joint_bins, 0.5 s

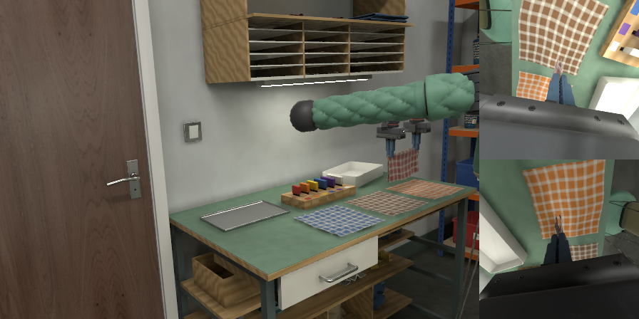R joints 87 62 -96 129 83 -84 -27, 593 -263 1001, 0 0 -100, -100 -7 0, 2. L joints 83 27 -91 120 82 -90 7, 581 -48 1001, 0 0 -100, 100 7 0, 3. Torso joints 736. Base. Camera -427 1423 1346, 81 -55 -19, -57 -82 -6

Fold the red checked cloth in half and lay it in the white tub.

133 135 124 104 133 133 86 0 128 107 130 100 130 128 131 14 128 128 128 128
